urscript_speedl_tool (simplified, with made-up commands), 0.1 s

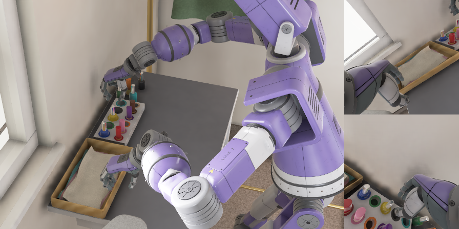R -157 1166 1523, -1 100 1, -97 -1 25, 29, tips 15 25 124, 24 69 125, 6 69 126, -10 40 66. L -100 1163 1100, 0 100 1, 97 1 -25, 42, tips 15 -18 124, 21 -75 125, 4 -75 125, -12 -76 122. Base. Camera 1281, 3 63 78, 100 -4 0

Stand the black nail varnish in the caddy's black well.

right: speedl(in_tool([-0.174, -0.024, -0.007, 0.00, 0.00, 0.00]), a=5)
right: rq_move(179)
right: set_thumb([0.000, 0.000, 0.000])
right: set_index([0.000, 0.000, 0.000])
right: set_middle([0.000, 0.000, 0.000])
right: set_ring([0.000, 0.000, 0.000])
left: speedl(in_tool([0.000, 0.000, 0.000, 0.00, 0.00, 0.00]), a=5)
left: rq_move(144)
left: set_thumb([0.000, 0.000, 0.000])
left: set_index([0.000, 0.000, 0.000])
left: set_middle([0.000, 0.000, 0.000])
left: set_ring([0.000, 0.000, 0.000])
set_base([0.000, 0.000, 0.00])
